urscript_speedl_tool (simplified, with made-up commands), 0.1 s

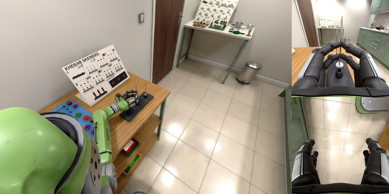R 546 747 6, 0 100 0, -88 0 48, 126, tips 18 -74 147, 18 74 147, -18 74 147, -18 -74 147. L -64 571 574, 72 -1 69, 69 -2 -72, 0, tips 18 8 146, 18 -8 147, -18 -9 147, -18 7 147. Base. Head 29 46. Camera 1546, 0 72 70, 100 0 0

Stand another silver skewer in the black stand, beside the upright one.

right: speedl(in_tool([0.000, 0.000, 0.000, 0.00, 0.00, 0.00]), a=5)
right: rq_move(0)
right: set_thumb([0.000, 0.000, 0.000])
right: set_index([0.000, 0.000, 0.000])
right: set_middle([0.000, 0.000, 0.000])
right: set_ring([0.000, 0.000, 0.000])
left: speedl(in_tool([-0.049, 0.004, 0.004, 0.00, -0.06, -0.06]), a=5)
left: rq_move(255)
left: set_thumb([0.000, 0.000, 0.000])
left: set_index([0.000, 0.000, 0.000])
left: set_middle([0.000, 0.000, 0.000])
left: set_ring([0.000, 0.000, 0.000])
set_base([0.000, 0.000, 0.00])
set_head([0.00, 0.00])
